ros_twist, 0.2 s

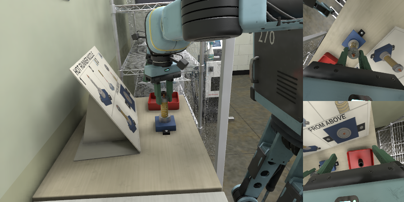R 462 -242 144, 35 0 -94, 0 -100 0, 110. L 402 -62 103, 0 0 -100, 89 46 0, 31. Base. Camera 440 609 375, 1 -93 -38, -100 2 -6

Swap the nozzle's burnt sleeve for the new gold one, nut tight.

right_twist: {linear: {x: 0.000, y: 0.000, z: 0.000}, angular: {x: 0.00, y: 0.00, z: 0.00}}
right_gripper: {position: 0.110}
left_twist: {linear: {x: 0.003, y: 0.001, z: 0.000}, angular: {x: -0.02, y: -0.01, z: -0.20}}
left_gripper: {position: 0.046}
cmd_vel: {linear: {x: 0.000, y: 0.000}, angular: {z: 0.00}}
